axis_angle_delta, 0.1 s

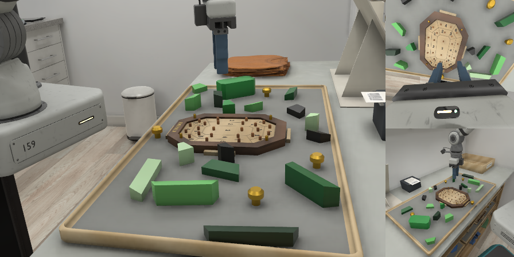R 478 189 175, 0 -1 -100, 56 -83 0, 36. Camera 832 -497 340, -50 79 -35, 86 51 -7

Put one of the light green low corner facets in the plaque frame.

position: -0.1 6.3 -3.1; rotation: 0.08 -0.04 1.00 7.5
